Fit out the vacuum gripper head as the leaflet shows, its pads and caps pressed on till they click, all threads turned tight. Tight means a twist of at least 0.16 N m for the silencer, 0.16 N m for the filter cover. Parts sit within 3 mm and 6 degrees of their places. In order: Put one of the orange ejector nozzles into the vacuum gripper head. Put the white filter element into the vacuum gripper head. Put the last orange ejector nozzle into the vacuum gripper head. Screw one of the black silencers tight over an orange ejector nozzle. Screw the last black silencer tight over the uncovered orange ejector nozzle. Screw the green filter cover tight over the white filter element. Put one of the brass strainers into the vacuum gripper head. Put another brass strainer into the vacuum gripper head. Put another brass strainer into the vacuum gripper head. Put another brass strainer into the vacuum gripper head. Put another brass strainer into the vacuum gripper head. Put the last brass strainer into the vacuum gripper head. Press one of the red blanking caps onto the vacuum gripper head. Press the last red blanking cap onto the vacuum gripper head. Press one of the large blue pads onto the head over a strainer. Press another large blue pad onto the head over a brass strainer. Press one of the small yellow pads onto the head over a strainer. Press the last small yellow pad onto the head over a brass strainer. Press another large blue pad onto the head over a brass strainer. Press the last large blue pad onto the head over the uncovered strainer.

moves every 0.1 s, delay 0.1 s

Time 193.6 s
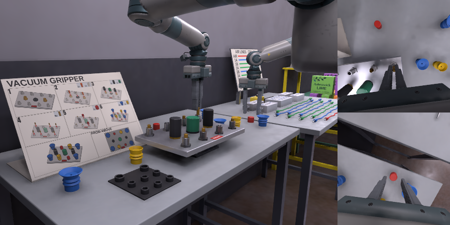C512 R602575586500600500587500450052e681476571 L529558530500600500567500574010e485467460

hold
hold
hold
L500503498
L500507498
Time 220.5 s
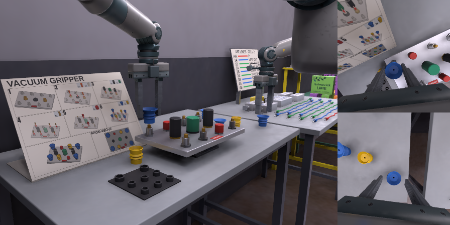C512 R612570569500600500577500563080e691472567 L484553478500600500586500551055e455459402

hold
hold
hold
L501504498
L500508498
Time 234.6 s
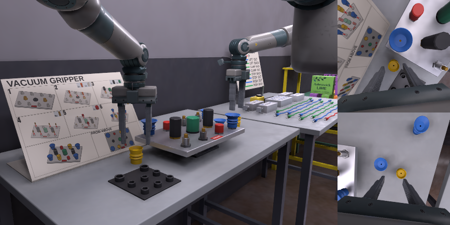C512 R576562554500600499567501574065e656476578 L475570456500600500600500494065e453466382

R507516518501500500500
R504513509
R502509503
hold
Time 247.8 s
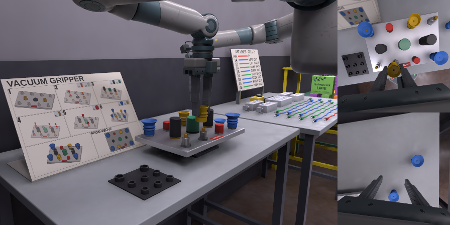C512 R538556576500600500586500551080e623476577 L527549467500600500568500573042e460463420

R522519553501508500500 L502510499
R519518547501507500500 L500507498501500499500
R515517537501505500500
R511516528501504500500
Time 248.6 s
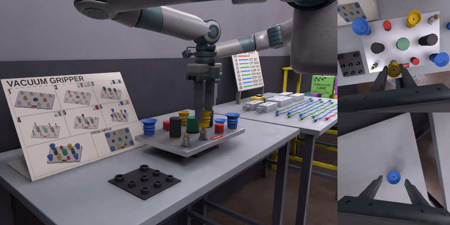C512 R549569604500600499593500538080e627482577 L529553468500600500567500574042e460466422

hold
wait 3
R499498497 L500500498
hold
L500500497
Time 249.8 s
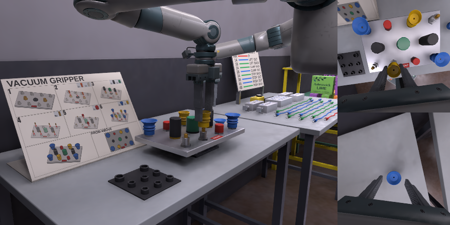C512 R548569604500600500593500538080e627482577 L529553467500600500567500574042e460466421

L500508498
L500511498
L500510498
L500508499
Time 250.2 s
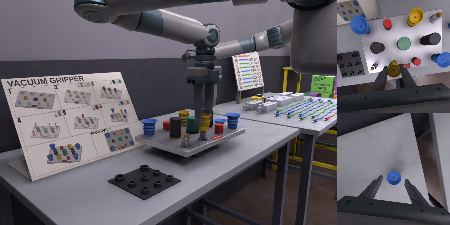C512 R548569604500600500593500538080e627482577 L529556467500600500567500574042e460468421

L500507499
L500505499
hold
hold
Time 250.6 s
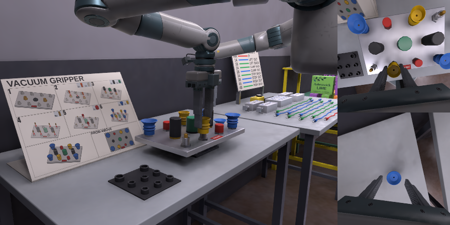C512 R548569604500600500593500538080e627482577 L529559467500600500567500574042e460471421

hold
L501504499
L501510499
L501514499
L501515499
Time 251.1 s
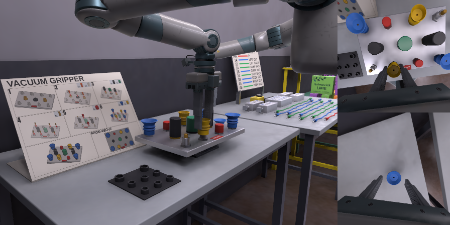C512 R548569604500600500593500538080e627482577 L529560467500600500567500574042e461472421

L501514498
L500512498
L500512498
hold
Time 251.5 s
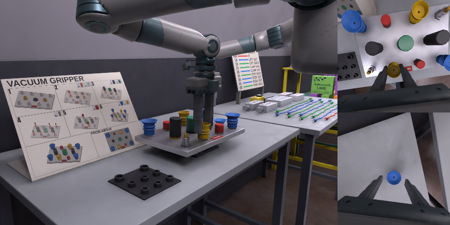C512 R548569604500600500593500538080e627482577 L529563467500600501568499574042e461475421

hold
hold
hold
L500503499
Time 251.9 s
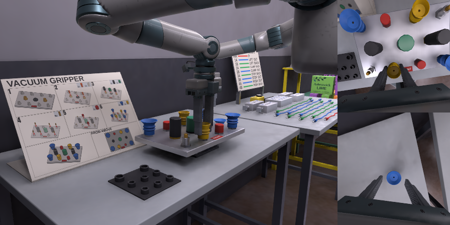C512 R548570604500600500593500538080e627482577 L529565467500600500568499573042e461475421

L500499499
L500497499
L500496499
L500495499
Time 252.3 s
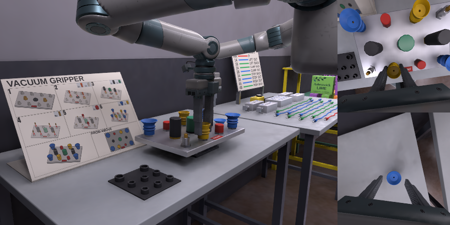C512 R548570604500600500593500538080e627482577 L529565467501600500567499574041e461475421

hold
hold
R500505499
R500512500
R500519500
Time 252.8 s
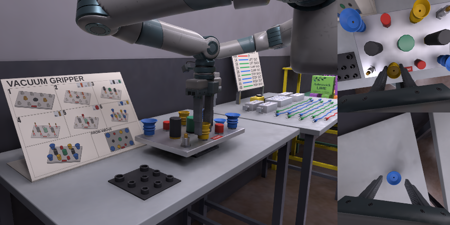C512 R548569604500600500593500538080e627482577 L529565467501600500567499574041e461475421

R501521500
R501518499
R501514499
R501508499
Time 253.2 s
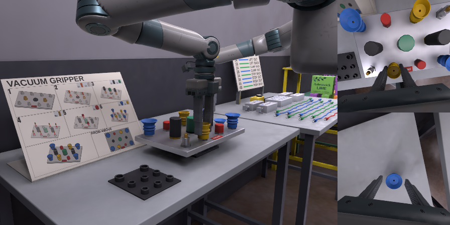C512 R548577605501600500593500538080e625486576 L529565467500600500567500574041e461475421

R500504498
hold
hold
hold
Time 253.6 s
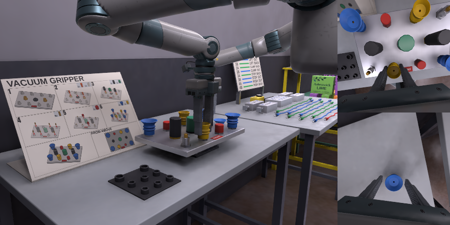C512 R548580604501600500593500538080e625487575 L529565467500600500567500574041e461475421

R501499499500500501466 L501495499500499501518
hold
L501497498
hold
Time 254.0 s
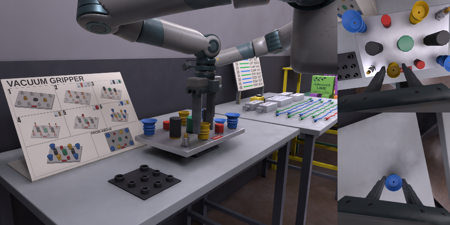C512 R548580604500600500593500538056e625487575 L529563468500600500567500574059e461475422

hold
hold
hold
R500494499e494495501 L500494498
R500489497e495493502 L500489498
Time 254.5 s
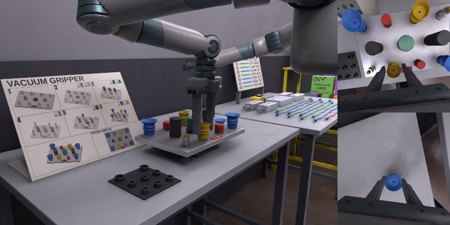C512 R548580604500600500593500538056e625487575 L529564467500600500567500574059e461475422

R498482490 L500480499e498483500
R496478480500499500500 L499475499e497478499
R493475469500497500500 L491472499
R490473460500496500500 L480473500
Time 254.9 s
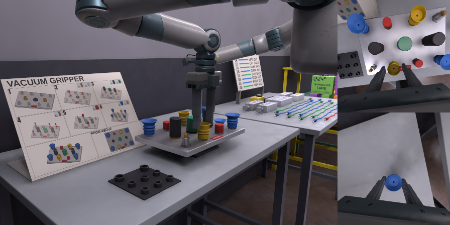C512 R548575602500600500592500538056e626484576 L529558467500600500567500574059e461470422

R488471452500494499500 L467476500
R487471447500492499500 L457479500
R486471443499490499500 L449482501
R486473440499488500500 L444485501
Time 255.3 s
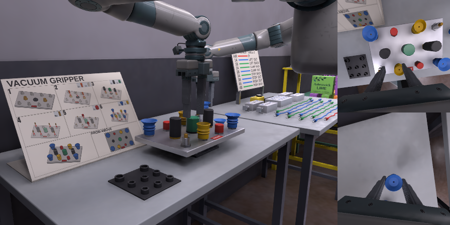C512 R544566586500600501590500544056e627480577 L519549468500600500567500574059e457462413

R485475438499487500500 L440488501
R485476438499486500500 L438490501500500500500e494490463
R485478437499486500500 L438493502e496493469
R485480438499487500500 L441495502e497495475
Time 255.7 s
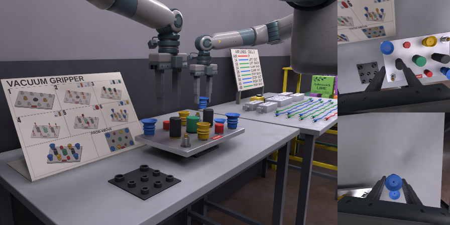C512 R539557565500600501582500558056e623477577 L498545468500600500567500574059e454458398

R486483439499488500500 L446497501
R487485442499490499500 L452497501
R488490447500492500500 L462499500
R490492454500494500500 L473500500
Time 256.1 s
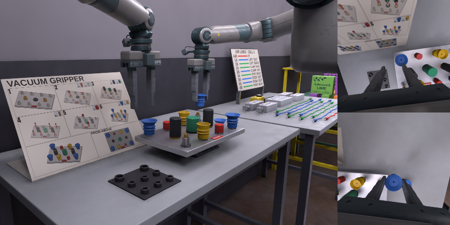C512 R534551543500600500572500569056e613475575 L478544469501600500567500574059e454456390

R492496464500495500500 L484500500
R495500474 L493500500
R497506485
R500510493
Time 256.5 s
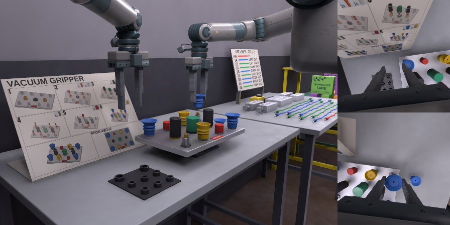C512 R530549530500600501567499574056e604475572 L470544469500600500567500574059e453457388

R501510498
R501507499
R501503500
hold
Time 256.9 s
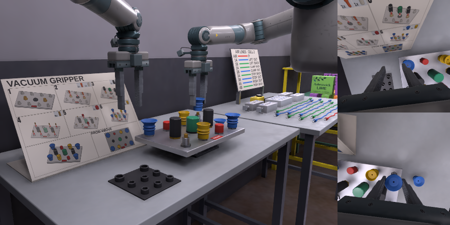C512 R530553528500600500567500574056e603477571 L470544469500600500567500574059e453457388

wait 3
R502499500 L502499500
R502499501 L502499501
hold
hold
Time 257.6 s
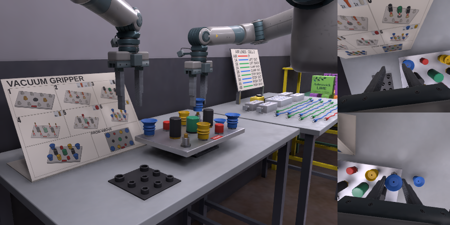C512 R530553528500600500567500574056e603478571 L470544469500600500567500574059e453457388

hold
R501504500
R502509500
R502511499
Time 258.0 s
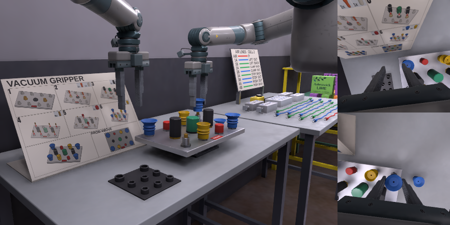C512 R530554528500600500567500574056e603478571 L470544469500600500567500574059e453457388

R501510499
R501508499
R501507500
hold
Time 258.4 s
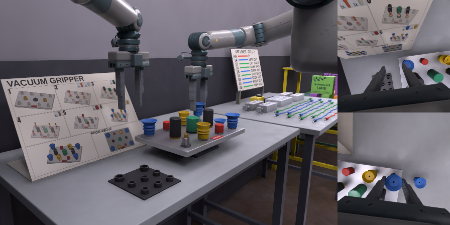C512 R530558528500600500567500574056e603480571 L470544469500600500567500574059e453457388

hold
hold
R501504499
R501510499
R501514499
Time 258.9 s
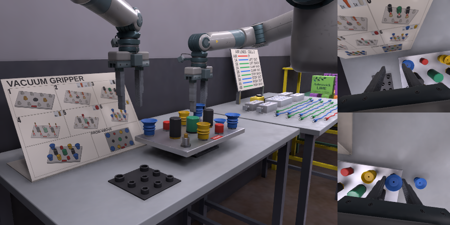C512 R530559528500600500567500574056e603481571 L470544469500600500567500574059e453457388

R501515500
R501514500
R501513500
hold
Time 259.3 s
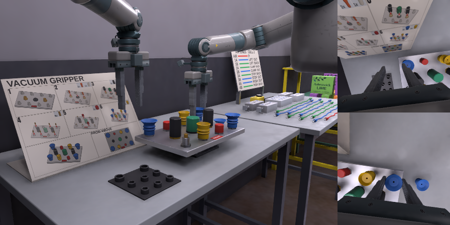C512 R530563528500600501567500574056e603483570 L470544469500600500567500574059e453457388

hold
R501511500 L500500501
hold
hold
